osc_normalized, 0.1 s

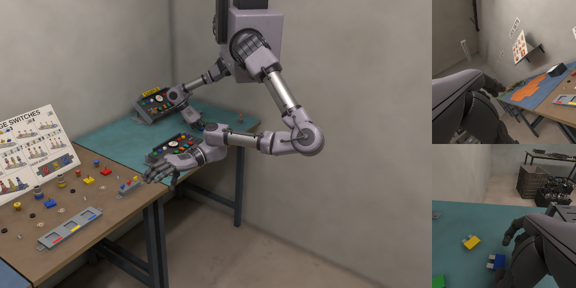R 133 -409 28, -37 -28 -88, -44 89 -10, 22, tips 16 21 109, 23 72 110, 5 43 74, -11 40 66, -27 38 60. L 379 374 228, 60 22 -77, -72 -26 -64, 96, tips 15 12 123, 26 -105 124, 5 -106 125, -16 -106 122, -40 -102 103. Base. Camera 385 1460 981, -15 -86 -49, -99 17 1

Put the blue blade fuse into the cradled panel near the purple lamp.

[-0.007, 0.001, -0.037, 0.000, 0.000, 0.000, 0.55, 0.000, 0.000, 0.000, 0.000, 0.000, 0.000, 0.000, 0.000, 0.000, 0.000, 0.000, 0.000, 0.000, 0.000, 0.000, 0.000, 0.000, 0.000, 0.000, 0.000, 0.000, -1.00, 0.000, 0.000, 0.000, 0.000, 0.000, 0.000, 0.000, 0.000, 0.000, 0.000, 0.000, 0.000, 0.000, 0.000, 0.000, 0.000, 0.000, 0.000]
